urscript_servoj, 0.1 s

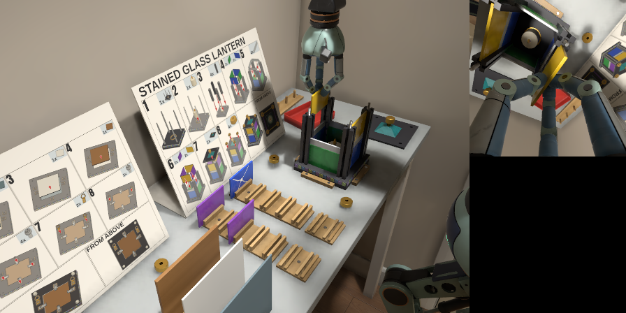R joints 9 5 112 2 54 0, 383 -59 978, -4 0 -100, 98 -17 -3, 1, tips 0 -9 146, 6 5 145, -5 5 146. Torso joints 216. Base. Camera 158 774 1396, 39 -71 -58, -89 -46 -3
servoj([0.1502, 0.0938, 1.9616, 0.0271, 0.9481, 0.0070])
rq_move(254)
set_thumb([0.000, -0.009, 0.146])
set_index([0.006, 0.005, 0.145])
set_middle([-0.005, 0.005, 0.146])
set_torso([0.216])
set_base([0.000, 0.000, 0.0000])

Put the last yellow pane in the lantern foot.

servoj([0.1490, 0.1288, 1.9882, 0.0282, 0.8853, 0.0060])
rq_move(253)
set_thumb([-0.001, 0.005, 0.138])
set_index([-0.009, -0.005, 0.134])
set_middle([0.008, -0.005, 0.136])
